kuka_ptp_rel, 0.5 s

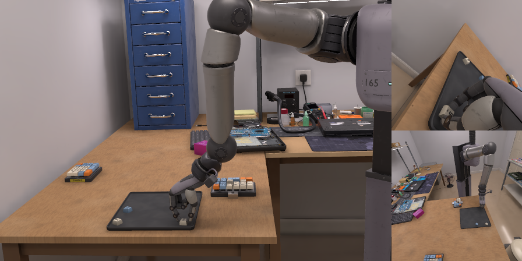R joints 109 12 -14 113 31 35 16, 388 -351 25, 0 -1 -100, 49 -87 0, 4, tips 12 27 104, 13 51 105, 5 37 59, -8 34 52. Torso joints 807. Base. Camera 1040 461 464, -64 -74 -21, -75 66 -5

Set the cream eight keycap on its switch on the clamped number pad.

PTP_REL {A1 9.80, A2 19.39, A3 -16.81, A4 12.82, A5 -53.00, A6 16.48, A7 -5.14}
GRIP(0.0)
SET_torso({t1 -1.3})
